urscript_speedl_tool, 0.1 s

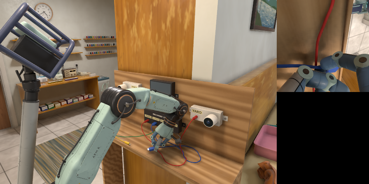R 71 535 809, -45 89 -6, -88 -45 -14, 14, tips 0 28 101, 8 0 129, -8 -1 129. Base. Camera 1393, -1 27 96, 100 3 0

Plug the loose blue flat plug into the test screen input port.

speedl(in_tool([-0.019, 0.050, -0.115, 0.03, -0.27, 0.51]), a=5)
rq_move(233)
set_thumb([0.000, 0.000, 0.000])
set_index([0.000, 0.000, 0.000])
set_middle([0.000, 0.000, 0.000])
set_base([0.000, 0.000, 0.00])
